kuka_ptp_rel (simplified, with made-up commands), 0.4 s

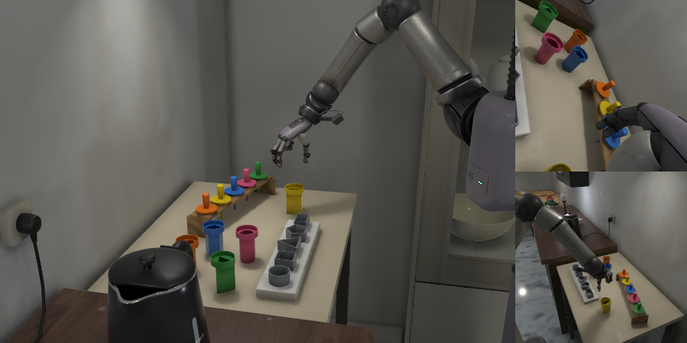R joints 153 21 -41 108 69 -37 -115, 431 -401 163, 0 0 -100, 98 21 0, 61, tips 13 2 104, 20 76 105, 5 76 105, -8 34 56. Torso joints 825. Base. Camera 651 1008 658, -8 -94 -34, -100 10 -2

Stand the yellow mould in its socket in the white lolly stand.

PTP_REL {A1 -3.78, A2 6.80, A3 1.97, A4 -3.77, A5 -1.16, A6 0.93, A7 -5.00}
GRIP(61.9)
